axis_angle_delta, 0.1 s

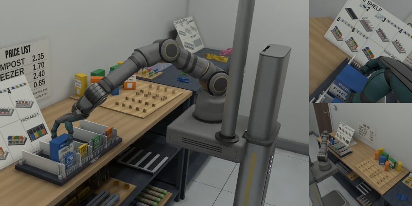R 440 490 130, -1 25 -97, 100 -3 -1, 43, tips 13 11 105, 18 66 106, 3 67 105. Base. Camera -348 1428 757, 39 -84 -36, -89 -44 6

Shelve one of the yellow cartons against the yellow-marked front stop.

position: 0.0 0.0 0.0; gripper: 5.2; thumb: 0.0 -0.5 0.0; index: 0.0 0.5 0.0; middle: 0.0 0.3 0.0
base: 0.0 0.0 0.0
